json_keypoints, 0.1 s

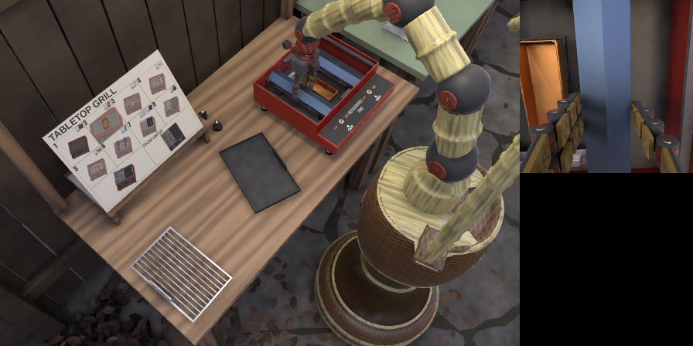R 542 -230 927, 0 0 -100, 23 97 0, 55. Base. Camera 184 794 2218, 23 -44 -87, -89 -45 0
{"arm": {"points": [542.4, -230.1, 1047.1, 533.6, -266.7, 927.1, 551.3, -193.5, 927.2]}, "base": [0.0, 0.0, 0.000]}

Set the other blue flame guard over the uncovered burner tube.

{"arm": {"points": [543.0, -229.9, 1046.4, 532.4, -273.6, 926.4, 553.4, -186.6, 926.3]}, "base": [0.0, 0.1, 0.000]}
